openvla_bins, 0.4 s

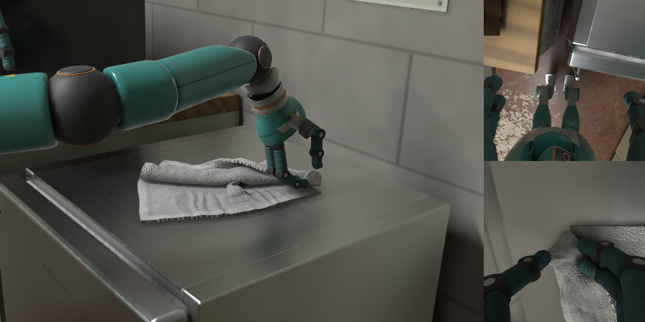R 111 16 1063, 44 72 54, -70 65 -31, 28, tips 0 -23 145, 12 22 146, -12 21 146. L -427 -178 1040, -4 94 34, 74 25 -63, 126, tips 0 75 145, 12 -74 147, -12 -74 147. Camera 1256, 3 -94 -34

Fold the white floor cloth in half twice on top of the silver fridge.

127 125 127 128 128 128 61 128 130 128 128 126 128 128 126 128 128 128 128 128 128 128 255 128 128 128 128 128 128 128 128 128
